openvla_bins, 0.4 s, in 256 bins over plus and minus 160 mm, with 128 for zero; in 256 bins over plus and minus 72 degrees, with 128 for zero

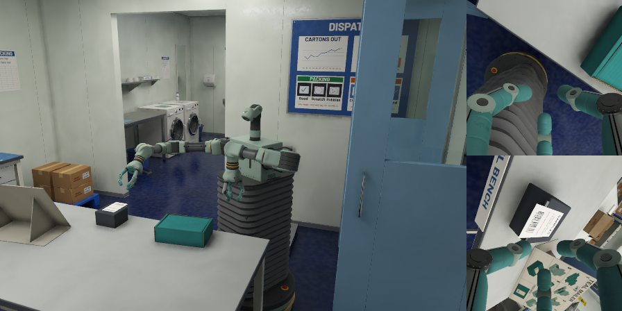R -585 162 1887, -27 80 -53, -21 -59 -78, 36, tips 0 -26 146, 22 13 147, -23 13 147. L -5 205 1689, -1 97 26, -70 18 -69, 36, tips 0 26 146, 22 -13 146, -22 -13 146. Base. Camera 1619, 1 -97 -26

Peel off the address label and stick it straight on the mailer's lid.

125 171 130 108 126 135 64 128 128 128 128 128 128 128 128 128 128 128 128 128 128 128 64 128 128 128 128 128 128 128 128 128 128 128 128
